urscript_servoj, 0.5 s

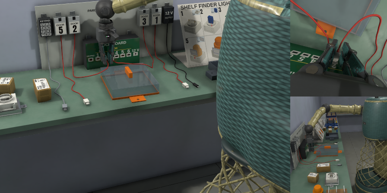R joints 98 15 66 74 105 71 -106, 871 35 63, 0 1 -100, 32 95 1, 17. Torso joints 632. Camera -577 1006 780, 68 -57 -46, -63 -77 1
servoj([1.7165, 0.2549, 1.1453, 1.2853, 1.8326, 1.2385, -1.8581])
rq_move(217)
set_torso([0.632])

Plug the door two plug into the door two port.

servoj([1.7094, 0.2468, 1.1454, 1.2471, 1.8322, 1.2439, -1.8865])
rq_move(255)
